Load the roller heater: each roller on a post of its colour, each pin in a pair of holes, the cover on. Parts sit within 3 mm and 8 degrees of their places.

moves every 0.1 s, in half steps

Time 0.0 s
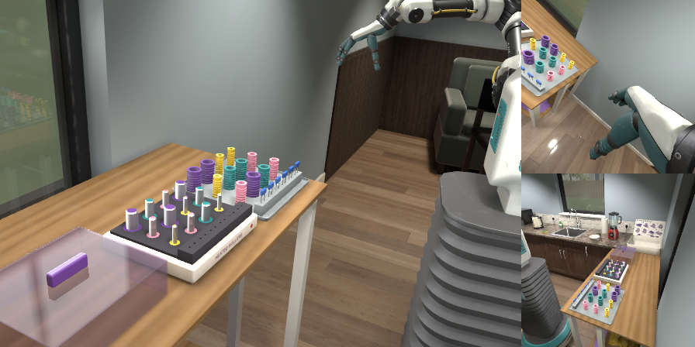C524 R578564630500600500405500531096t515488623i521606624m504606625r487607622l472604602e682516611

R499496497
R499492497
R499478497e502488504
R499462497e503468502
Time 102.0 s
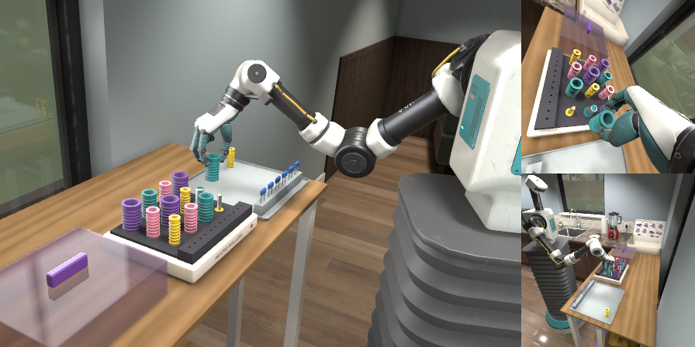C524 R474609523500600500415500448028t515524624i524567626m506566625r490543556l478541551e562596518

R461478441
R475492461502502501500
R489504479
R498506492499502502500
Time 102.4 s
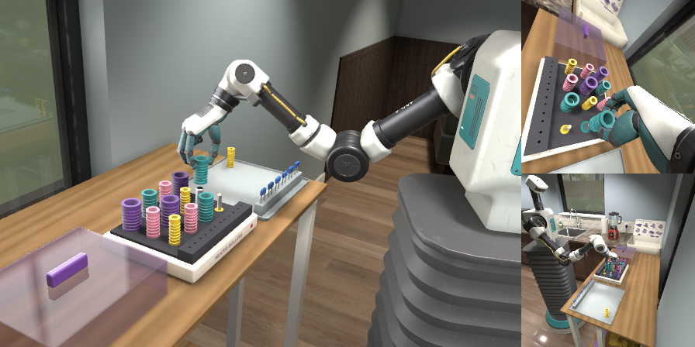C524 R469608517500600500414500449028t515524624i524567626m506566625r490543556l478541551e555595509

hold
hold
hold
R499504497499500497500
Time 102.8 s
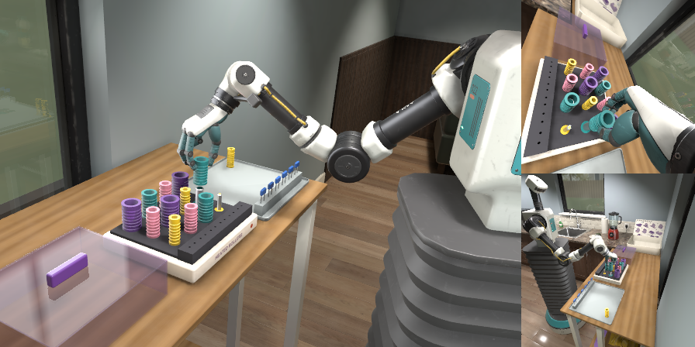C524 R468609517499600500414499450028t515524624i524567626m506566625r490543556l478541551e556595509

R498512499496500495500
R498520499495500497500
R500526500497500498500
R503538499
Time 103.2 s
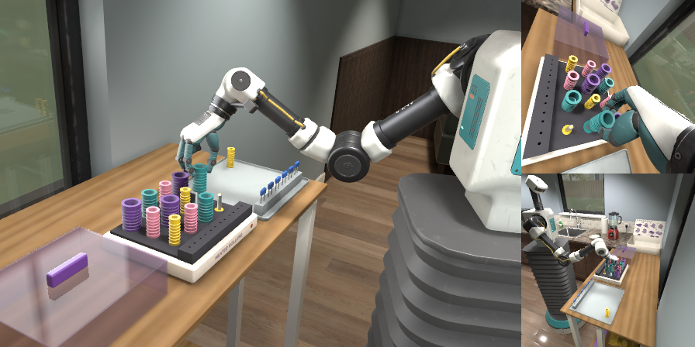C524 R468614517502600497414500450028t515524624i524567626m506566625r490543556l478541551e556595509

R502544497
R502540497
R502528497t500508499i499495499m500496499
R501512498t500503500i500498500m500499500
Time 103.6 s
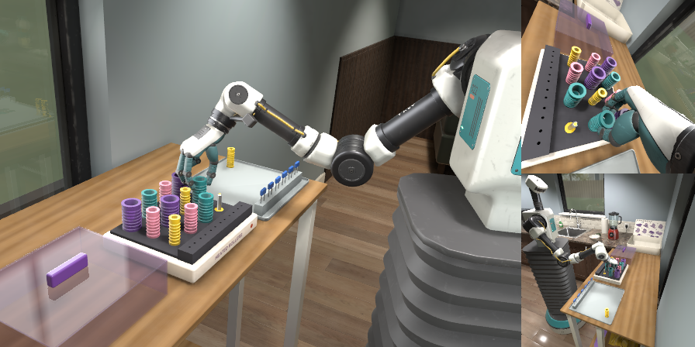C524 R468622517502600497414500450028t515523625i523567626m506566626r490543556l478541551e558597508

R501504498t500499500i500501500m500501500
Rt500497500i500503500m500503500
Rt500495500i500505500m500505500
Rt500493500i500508500m500509500r500498504l500500503
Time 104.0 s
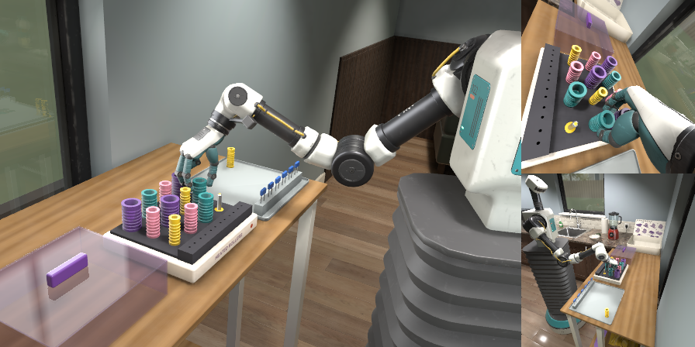C524 R468623517502600497414500450037t515519625i524571626m506570626r490543556l478541551e558598508

Rt500497500m500507500r500499503l500499503
Rr500498507l501498506
Rt500502500i500500499r500500504
Rr500500504l500500503
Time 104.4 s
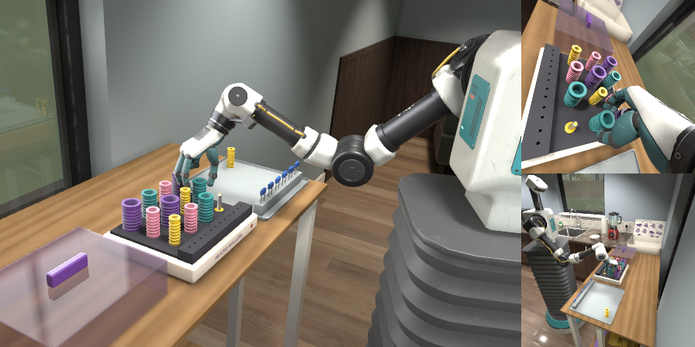C524 R468623517502600497414500450043t515518625i524575625m506576626r490541563l479540557e558598508

Rr500500502l500500502
R502488497r500500502
R502474497
R503446499r500499501l500500501
R503418502500502500500t500502500m500498500r500499501
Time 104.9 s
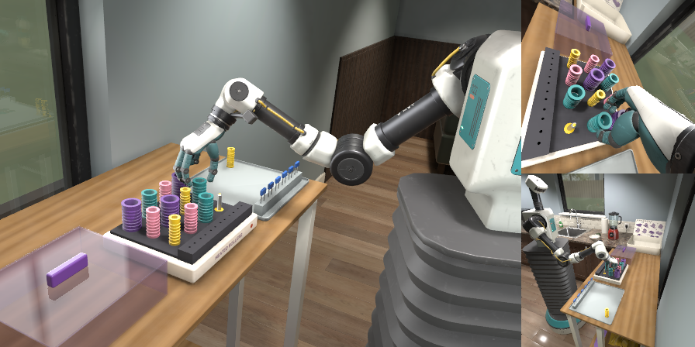C524 R468618517502600497414500450042t515518625i524575625m506576626r490541565l478539559e557597509

R506414520500508500500t500504499m500498499
R511432547500518500500t500508499i500497500m500496499r500500499l501500499
R516462573500528500500t500502499i500500501m500499499r500500501l501500500
R518492590500534500500t500505499i500498500m500497499r500500499l500500499
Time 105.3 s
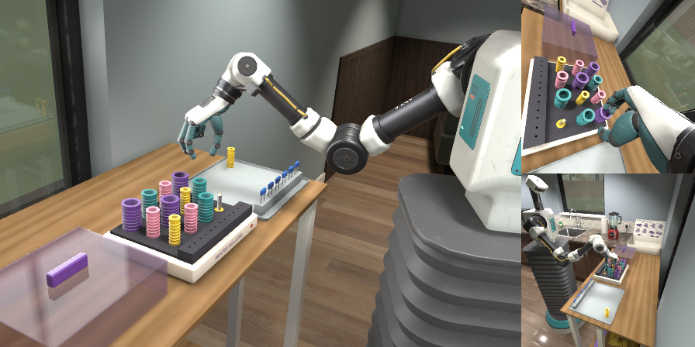C524 R470604526501600497408500460034t515524624i524574625m506573625r490540565l479539559e556593516

R519514596501536498500t500500501i500499500m500499500r500500501l500500501
R520520594503534499500t500505499i500497499m500498500r500500499l500500499
R518520593503534502500t500496501i500499500m500501501r500500501l500500501
R519520591502534501500
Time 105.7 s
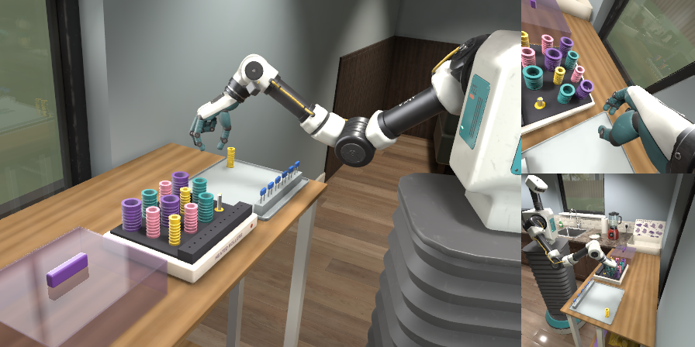C524 R473608547501600497401501485031t515526624i524572625m506572625r490540565l479539559e564592527

R520518594502536501500
R521518592503536499500
R520520594503536499500
R518520593502534501500
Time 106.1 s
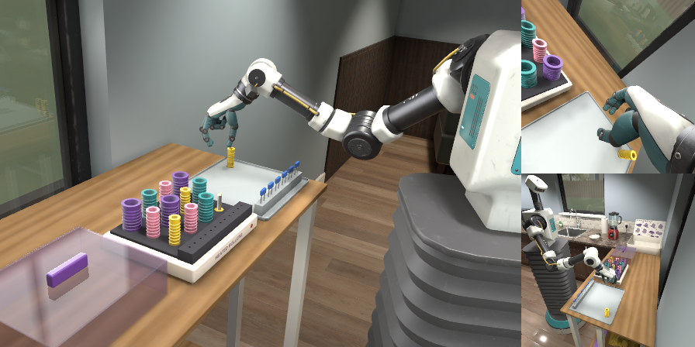C524 R477613567501600498401501511036t515521625i524572625m506573625r490540566l478539560e569590535

R518520593502534501500
R518518593504536500500
R520518594504536500500
R519518591502536501500
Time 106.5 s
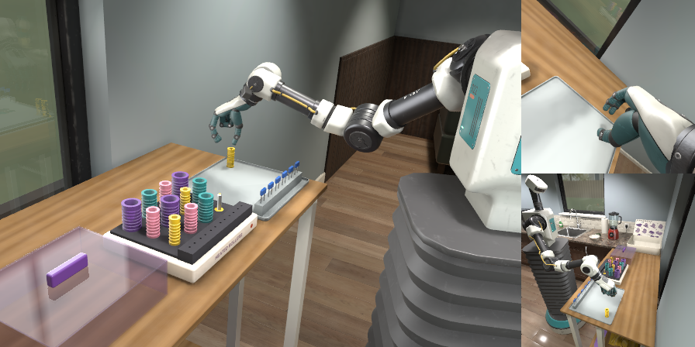C524 R480618587500600499407500536036t515521625i524572625m506573625r490540566l478539560e570586539

R519520584502532501500
R514520569503526499500
R510522546503518499500
R505520519
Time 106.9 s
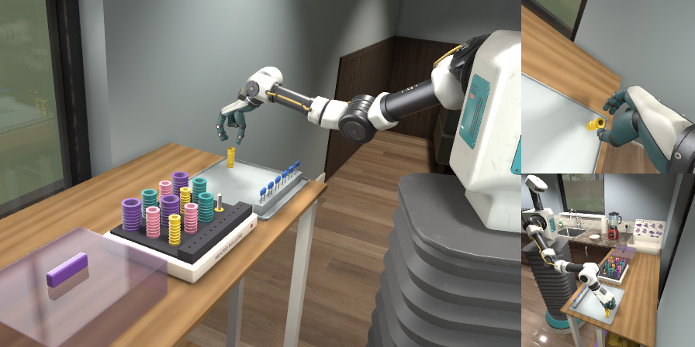C524 R483623603500600499415500553036t515521625i524572625m506573625r490540566l478539560e566582540

R503512502502502501500
R504504498
hold
hold
